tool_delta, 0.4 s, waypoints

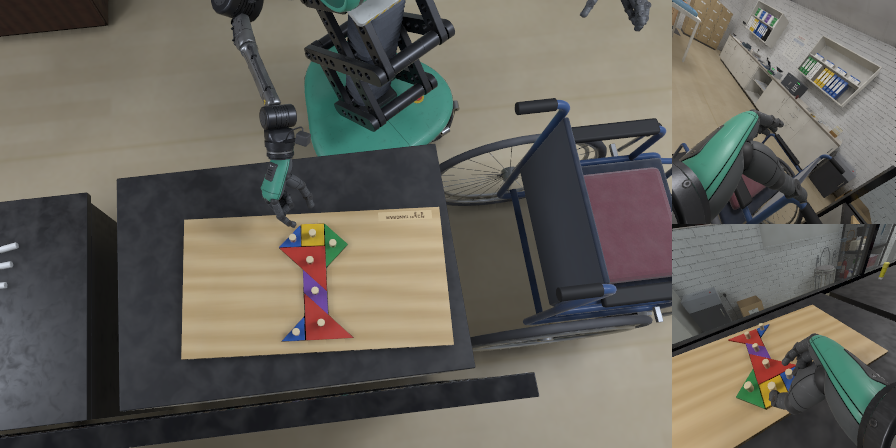R -82 1244 382, 52 73 -45, -65 0 -76, 28, tips 15 17 124, 15 77 125, 7 44 74, -10 40 66, -21 39 60. L 591 1063 766, -24 20 -95, -96 9 26, 96, tips 15 12 123, 21 -106 124, 4 -106 125, -13 -107 122, -28 -104 102. Camera 1354, 0 96 28, 100 0 0

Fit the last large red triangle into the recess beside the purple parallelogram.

R487481487491501510499t500501500i500500500m500500500r500500500l500500500 L500500500501500500500
